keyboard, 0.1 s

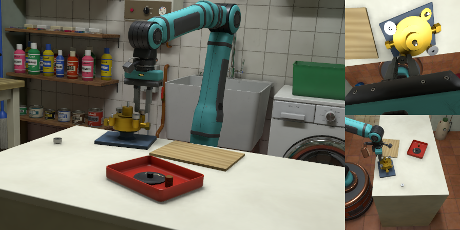R -79 249 1262, 0 100 0, -96 0 27, 24. Camera 351, 1 21 98, 100 -6 0

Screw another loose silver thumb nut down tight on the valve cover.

> q12 z14
